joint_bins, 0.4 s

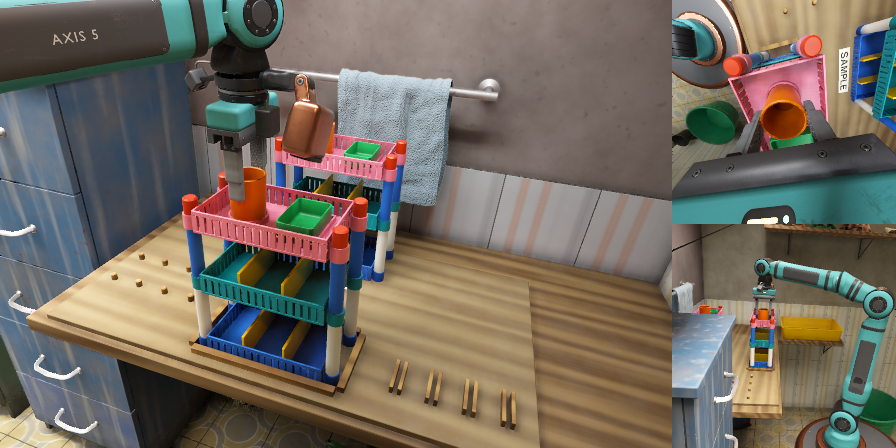R joints 12 -10 95 0 95 64, 538 -101 302, 0 0 -100, 97 25 0, 54. Camera 111 -514 563, 75 46 -48, 55 -84 5

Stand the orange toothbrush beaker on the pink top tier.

128 128 128 128 128 128 148
